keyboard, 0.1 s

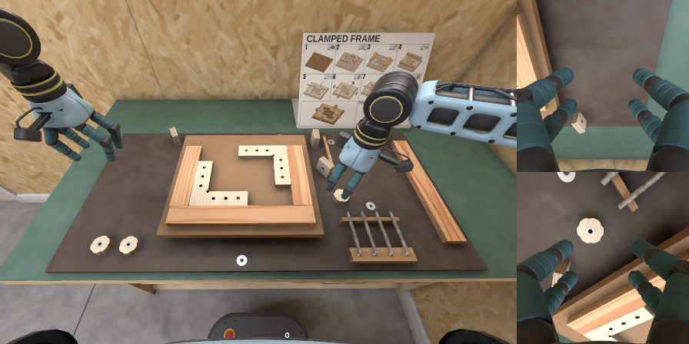R 208 418 300, -1 100 0, -61 -1 -79, 56, tips 19 -36 131, 19 36 131, -19 36 131, -19 -36 131. L -347 332 320, 0 100 0, -100 0 0, 57, tips 19 37 131, 19 -36 131, -19 -37 131, -19 36 131. Base. Head 0 52. Camera 528, 0 79 61, 100 0 0

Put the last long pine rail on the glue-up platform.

R> d25 f3 w9 e5 x1
